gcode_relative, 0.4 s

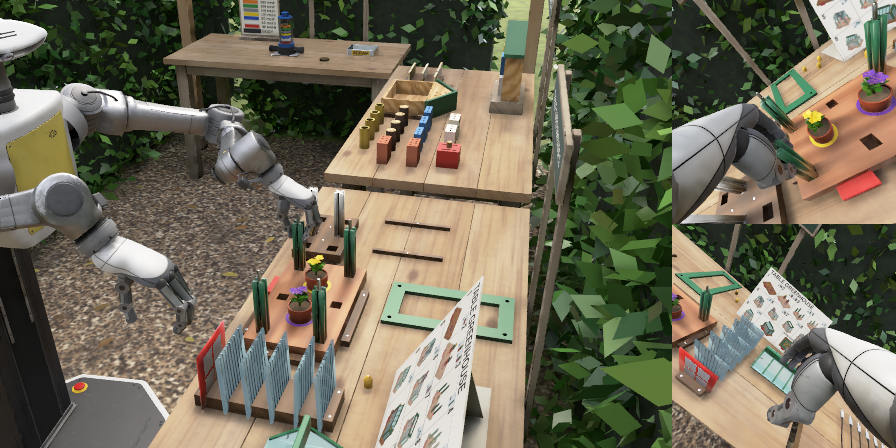R 562 -441 301, 0 0 -100, 100 1 0, 68, tips 12 9 134, 25 93 136, 6 93 136, -11 93 132. L 666 134 133, 1 0 -100, -100 6 -1, 19, tips 16 -33 134, 26 -67 135, 7 -69 135, -11 -63 131. Base. Camera 976 -1226 926, -14 86 -48, 99 15 -1

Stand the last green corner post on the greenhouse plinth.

T1 G91 G1 X0.0 Y0.0 Z0.0 A0.0 B0.0 C0.0 S68.4
T2 G91 G1 X0.2 Y0.4 Z0.1 A0.0 B0.0 C0.5 S20.7
T2 M100 (thumb) -2.0 17.0 5.0
T2 M100 (index) 1.8 -12.2 3.7
T2 M100 (middle) 0.4 -6.5 1.9
